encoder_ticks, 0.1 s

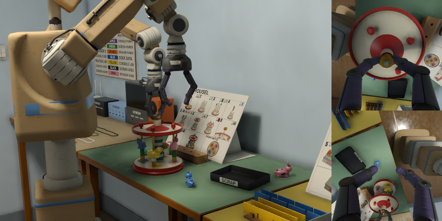R joints 135 6 -119 99 -60 40 4, 371 -108 1111, 0 0 -100, -100 4 0, 37, tips 0 -27 145, 0 27 146. L joints 119 31 -126 106 -64 18 15, 389 266 996, -1 0 -100, 84 54 0, 22, tips 0 19 146, 0 -19 146. Torso joints 550. Base. Camera -39 -1503 1356, 25 95 -18, 96 -26 -3
3587,2118,692,3171,1371,2505,2098,37,0,-27,145,0,27,146,3405,2396,618,3259,1318,2252,2214,22,0,19,146,0,-19,146,550,0,0,2048

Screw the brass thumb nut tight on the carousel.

3587,2119,692,3173,1371,2504,2098,38,0,-27,146,0,28,146,3411,2390,609,3261,1332,2253,1910,7,0,-5,134,0,14,130,550,0,0,2048
